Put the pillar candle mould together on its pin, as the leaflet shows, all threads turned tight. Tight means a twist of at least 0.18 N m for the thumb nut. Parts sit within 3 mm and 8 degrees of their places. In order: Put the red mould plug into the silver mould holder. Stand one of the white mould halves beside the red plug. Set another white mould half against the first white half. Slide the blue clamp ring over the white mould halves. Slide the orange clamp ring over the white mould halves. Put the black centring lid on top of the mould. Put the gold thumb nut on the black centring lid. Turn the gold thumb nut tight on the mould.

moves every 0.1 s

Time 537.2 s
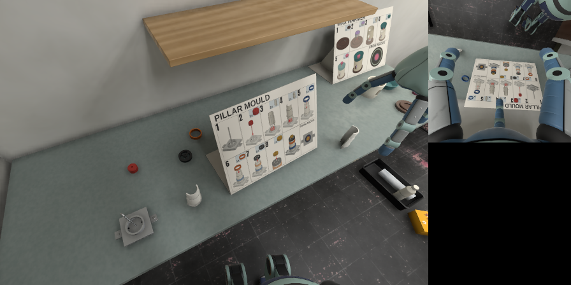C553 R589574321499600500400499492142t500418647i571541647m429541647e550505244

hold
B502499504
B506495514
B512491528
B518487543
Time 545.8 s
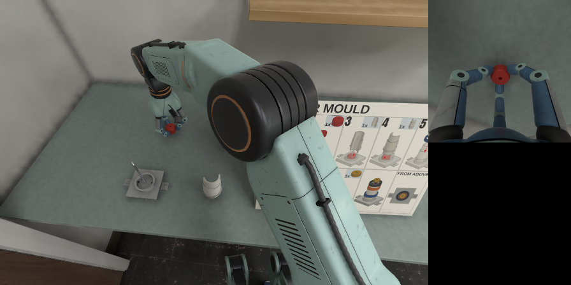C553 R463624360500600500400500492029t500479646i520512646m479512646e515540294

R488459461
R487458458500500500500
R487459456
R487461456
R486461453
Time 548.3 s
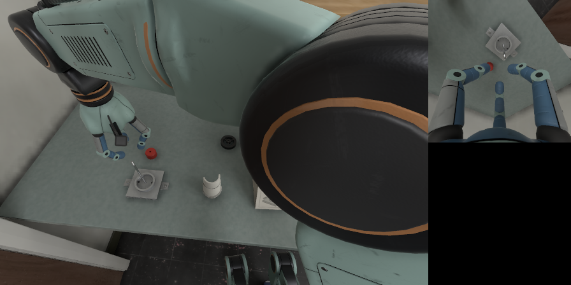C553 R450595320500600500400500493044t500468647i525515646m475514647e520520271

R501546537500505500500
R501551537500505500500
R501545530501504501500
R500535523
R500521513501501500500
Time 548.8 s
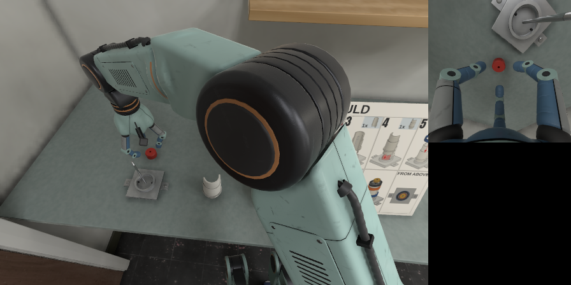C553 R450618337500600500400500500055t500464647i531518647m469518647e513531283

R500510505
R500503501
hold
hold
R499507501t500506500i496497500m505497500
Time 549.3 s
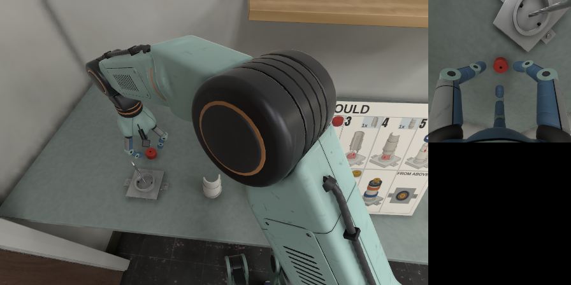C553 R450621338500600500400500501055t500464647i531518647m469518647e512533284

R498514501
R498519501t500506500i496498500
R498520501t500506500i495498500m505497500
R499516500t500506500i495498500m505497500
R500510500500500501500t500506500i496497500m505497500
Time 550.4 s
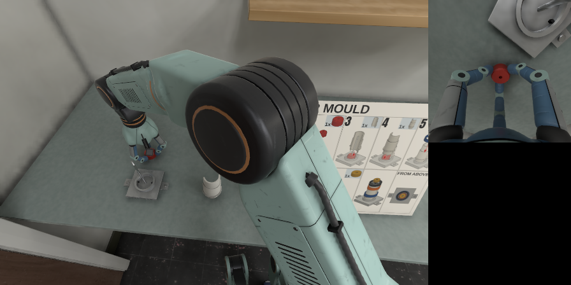C553 R449629338500600500400500501029t500479647i521512647m480511647e511535285

R501468490t500512495m514492493
R501458482
R501453475
R501449471
R502451469
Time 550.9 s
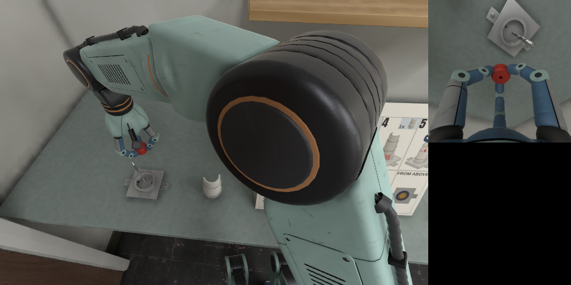C553 R450607328499600500400499501028t500480646i521512646m481511646e517525276

R502453468
R502461469
R502473473
R501487480
R500499488
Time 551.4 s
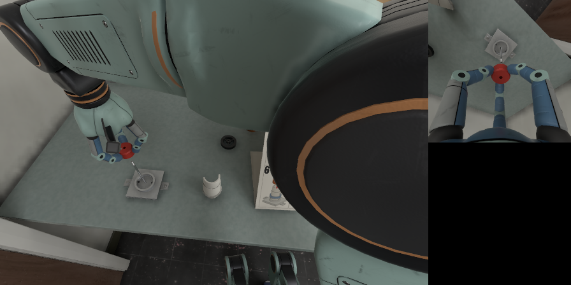C553 R451590313500600501400500501028t500480646i521512646m481511646e524517267

R500503495
R500503499
hold
hold
hold
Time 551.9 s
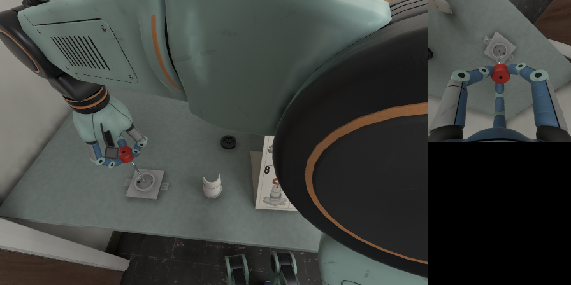C553 R451591312500600500400500501028t500480646i521512646m481511646e524517267

R501508500
R502516501
R501517501
R500514501
R500515500
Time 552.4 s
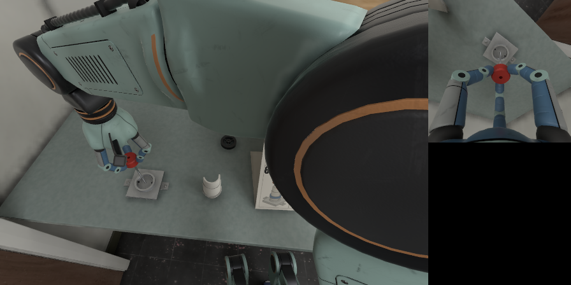C553 R452598312500600500400500501028t500480646i521512646m481511646e524517268

R501519500
R500526500
R500532499
R500535499
R500535499
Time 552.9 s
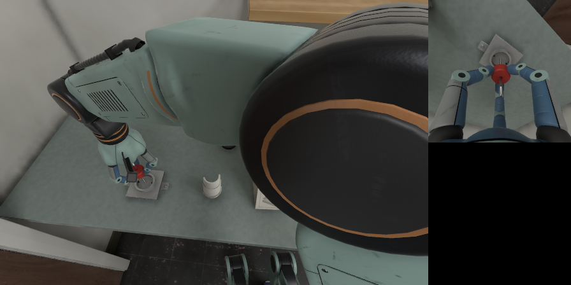C553 R452614312500600500400500501028t500480646i521512646m480511647e521519270

R501532499
R501525499
R500517499
R500510499
hold
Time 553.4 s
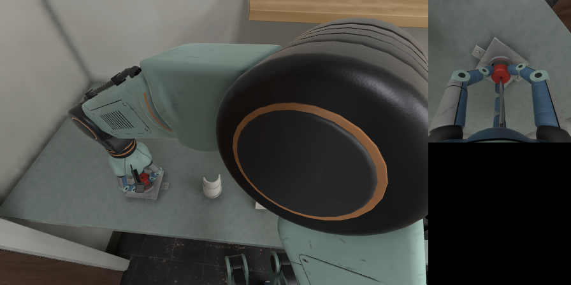C553 R452624312500600500400500501028t500480646i520513646m480511647e518522272

hold
R500500499t500510496i487491493
hold
Rt500507497i490493495m511494495
Rt500503499i497498499m504498499
R500499500t500499500i501501500m499501500
R500498500t500497500i503502500m498502500
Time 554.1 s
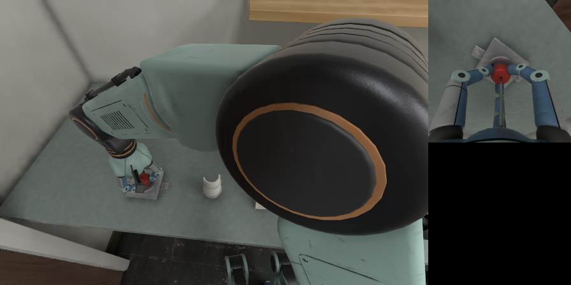C553 R452624312500600500400500501030t500479647i521513646m479512647e518522272

R500495500t500495500i504502500m496502500
R500488500t500482500i515508500m486508499
R500480500t500483500i512506500m486508499
R500467500m491506500
R501456500i503501500m497502500
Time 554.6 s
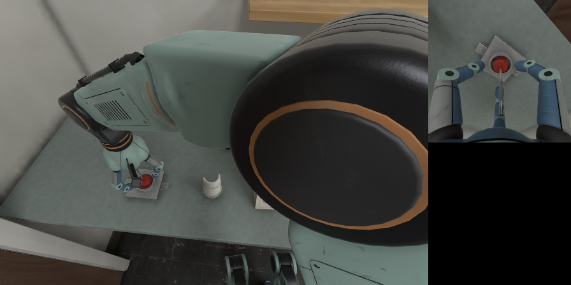C553 R452615312500600500400500501063t500461647i534520646m465520646e520520270

R505455499
R511461498499499500500
R527475495498498501500
R543487492497498501500
R555493490496498501500
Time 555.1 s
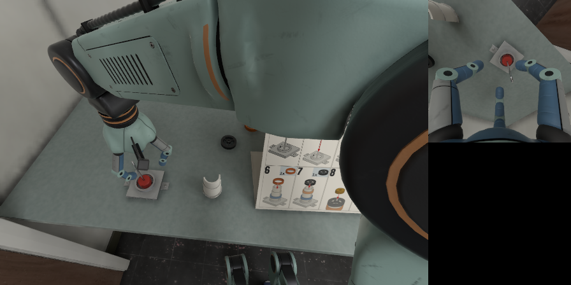C553 R463598310498600498400498499064t500460647i535520646m465520647e533513264

R561496489495497500500
R563498489495497500500
R564499489495497500500
R564500489495497501500
R563501489496498501500
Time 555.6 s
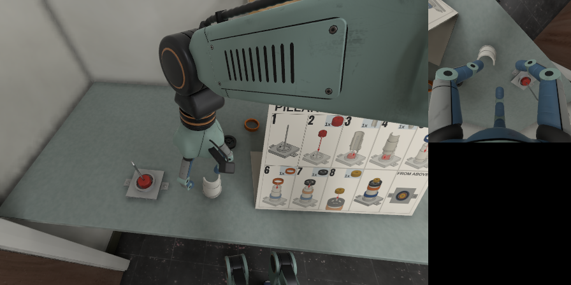C553 R496597304495599489400495494064t500460647i535520646m465520647e553506249

R563501489496498500500
R563501489495497500500
R562501490495497500500
R563502490495498500500
R560502490496499499500
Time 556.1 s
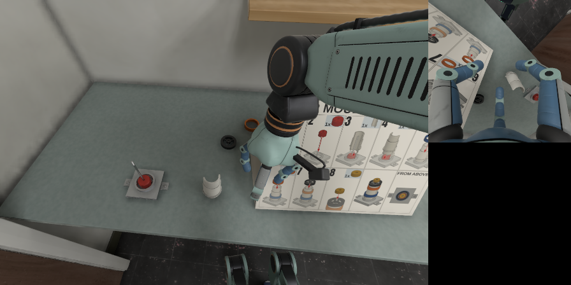C553 R530598298492598481401490490064t500460647i535520646m465520647e558504233

R556502492496500499500
R556502493496501499500
R556503494496501499500
R556503494496502498500
R555503494496503498500
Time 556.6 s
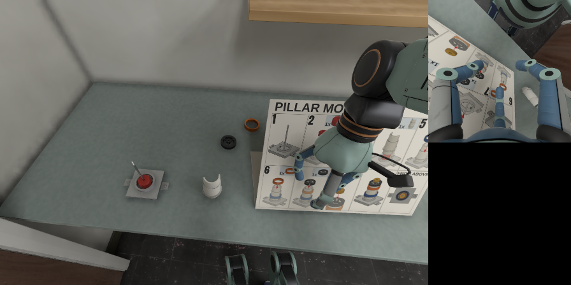C553 R559599294491596475401489493064t500460647i535520646m465520647e549504231

R554503494496504498500
R554504494497505497500
R555503493498507496500
R554502492499509495500
R556503490501512495500
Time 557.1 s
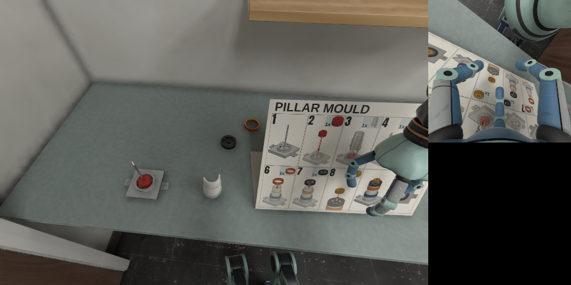C553 R588600290491596472400492506064t500460647i535520646m465520647e548505243

R557503489503514494500
R560502487504517493500
R562501486504519492500
R562502486505519492500
R564502485506520492500
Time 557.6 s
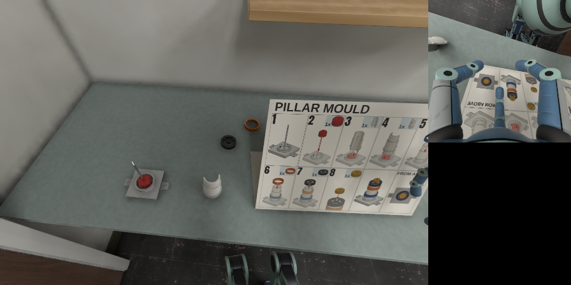C553 R619601284493598483407500537064t500460647i535520646m465520647e555507252

R563502485506521493500
R564502485506522494500
R562502485506520495500
R558502485506519495500
R547502488505516496500
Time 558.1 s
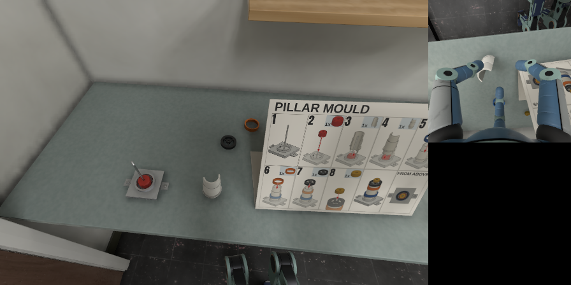C553 R651602276498600496427501568064t500460647i535520646m465520647e574510257

R534501492504511497500
R519501496502506498500
R508501498
R502500500500501499500
hold
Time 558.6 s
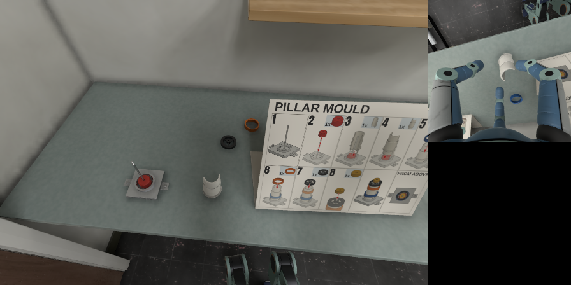C553 R661602274500600500435500576064t500460647i535520646m465520647e581512257

R500500500
hold
R500501501
R499508505500501500500
R498515508
R498520507500501500500
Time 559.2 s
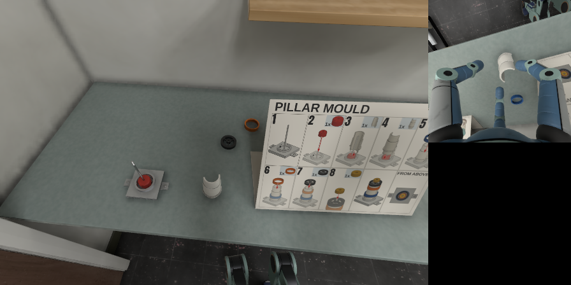C553 R661606276500600500436500577064t500460647i535520646m465520647e582513258

R499521503
R500515500
R500508500
hold
hold
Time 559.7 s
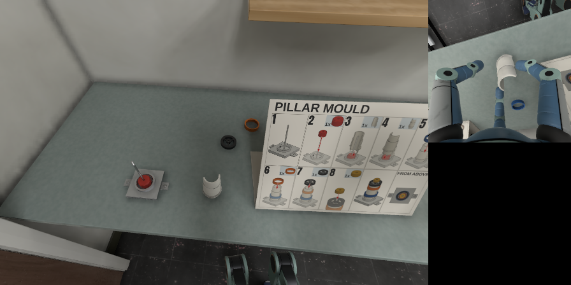C553 R660612277500600500436500577064t500460647i535520646m465520647e584514259

R500500500
hold
Rt500506500i495497500m505497500
R500501500t500512500i490494500m510494500
Rt500512500i490494500m510494500
Rt500512500i490494500m510494500
Rt500500499i498499499m502499499
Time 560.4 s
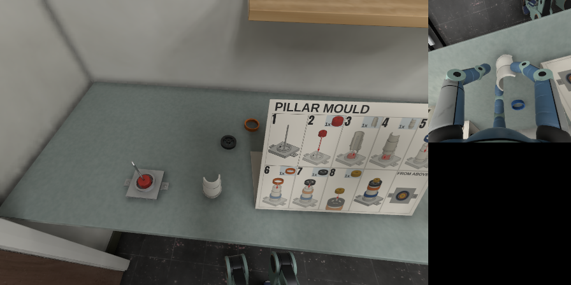C553 R660612277500600500436500577042t500474647i527514647m472514647e584514259

Rt500501498i494498497m506498497
Rt500504497i489495495m511495495
Rt500507497i486494495m514494495
R499499500
R494495501500498501500
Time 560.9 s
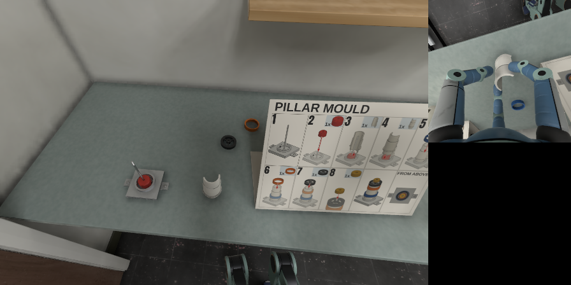C553 R660612277500600500436500577036t500479643i526510645m473511646e584514259

R485491503499494501500t500501500
R470490507497488501500
R455490510495483502500
R446492512495479504500
R443494512495477505500
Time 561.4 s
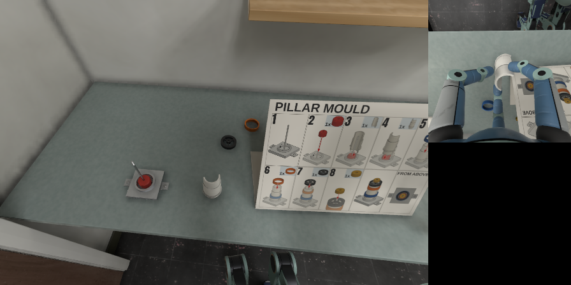C553 R639608281497600493417502555035t500480643i526510645m473511645e569509257

R445496512495478505500
R446497511495479506500
R446498511496479507500
R448498511496480506500
R448498511496481506500
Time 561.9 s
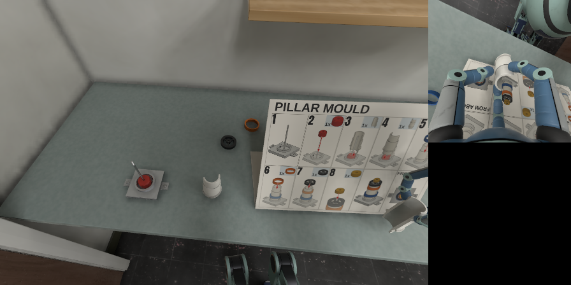C553 R610606287494598482402497519035t500480643i526510645m473511645e554506251

R447498511497481507500
R448498511498482508500
R449498510498483507500
R448498509499484506500
R448497507500485506500
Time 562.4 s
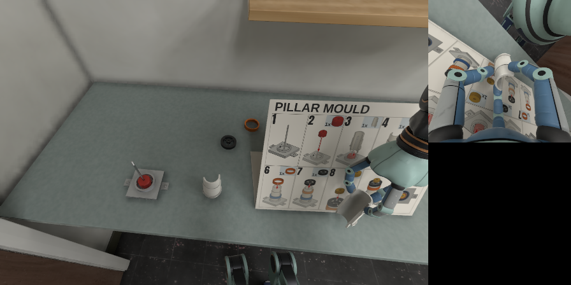C553 R582605291491597476402487487035t500480643i526510645m473511645e548505242

R445496506501485505500
R442495505502486505500
R440494504502486505500
R439494503503486505500
R438494503503486504500
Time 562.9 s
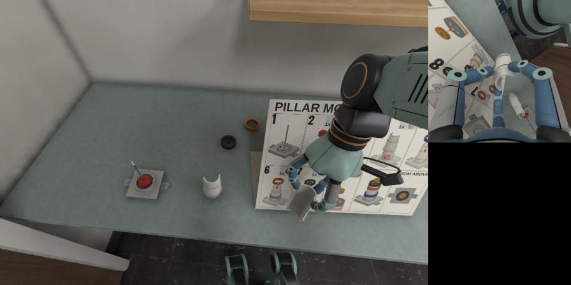C553 R551602293492597476410483460035t500480643i526510645m473511645e551504230

R438493503503487504500
R438493503503487505500
R439494503503487505500
R439494504503487504500
R437494506503487504500
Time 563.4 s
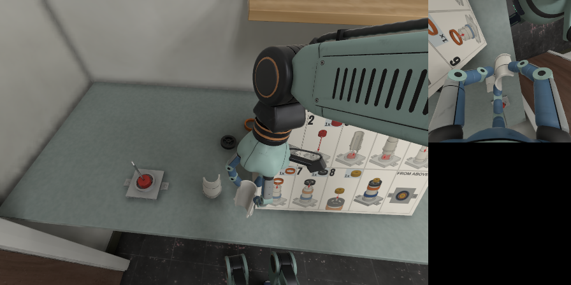C553 R518599294493598480424482438035t500480643i526510645m473511645e559504235

R437495508503488503500
R439496511503489503500
R441498518504489503500
R443500525505490502500
R446502529505491501500
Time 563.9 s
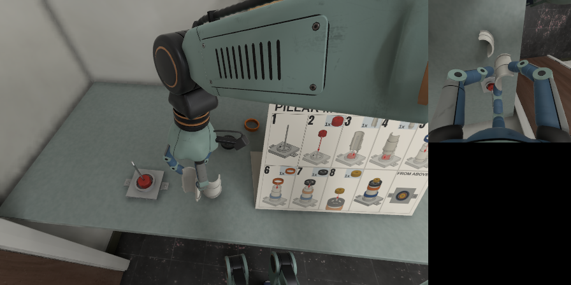C553 R487597303495599486439486422035t500480643i526510645m473511645e550507253

R447504532506491500500
R447505533507488500500
R448506530507485500500
R450507523507479500500
R454509514506474500500
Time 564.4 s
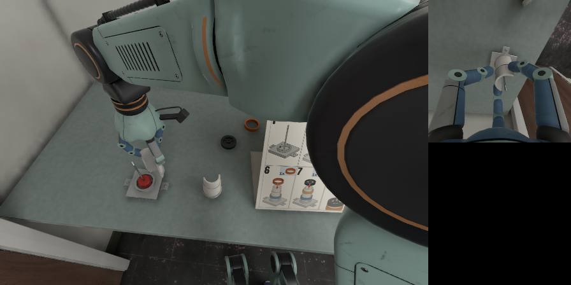C553 R460600318499600496465496406035t500480643i526510645m473511645e529516268

R466508506505475500500
R478506501504480500500
R489503499502488500500
R495501499
R499501500500499501500
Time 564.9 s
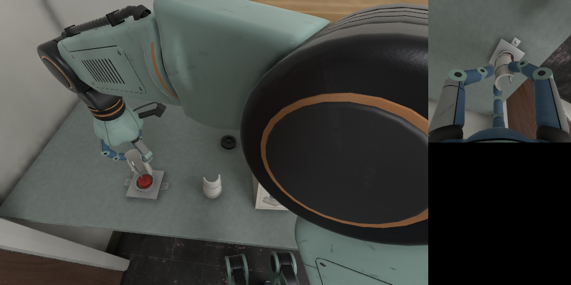C553 R452602318500600500490500400035t500480643i526510645m473511645e521520271

hold
R500500500500500500500
R500500500
R500501500
R500504497501500500500
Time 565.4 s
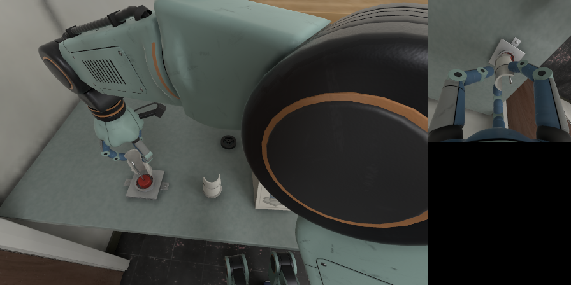C553 R452603318500600500490500400035t500480643i526510645m473511645e521520271

R499508493502501499500
R498510493
R498511496501501500500
R500510499
R500509500
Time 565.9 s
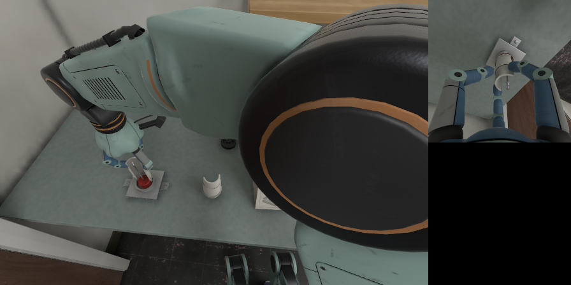C553 R451608316501600502489502401035t500480643i526510645m473511645e521520270

R500507500
R500506500
hold
R500501500
hold
R500501500
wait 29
R500500500i488497496m512497496
Rt500495501i493500498m507500498
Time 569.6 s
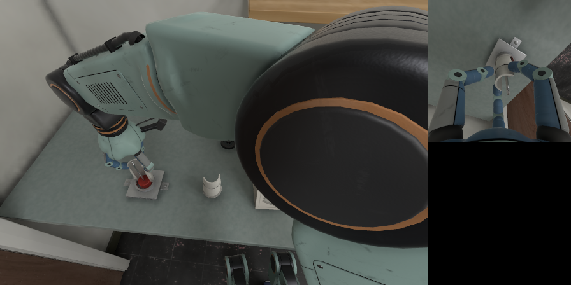C553 R451610316501600502489502401035t500480643i527510645m473510645e520520271

R500499500t500487503i502505500m498505500
R500497500t500482503i508508501m492508501
R500490501t500485502i509509501m492509501
R502484502500502500500t500492501i507507501
R510483507500511500500i503504500
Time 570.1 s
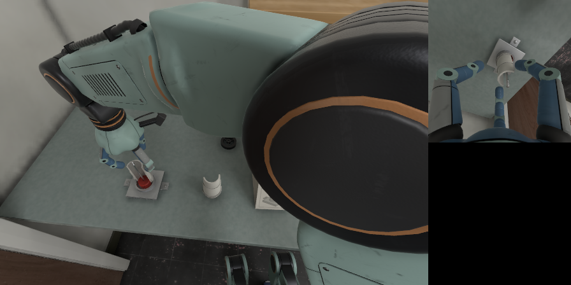C553 R452605317501600502486502401064t500460647i535520647m465520646e521519270

R518484512500522500500i500501500m499501500
R524487511500534501500
R526490506500544501500
R527493499500549501500
R527495495500550501500
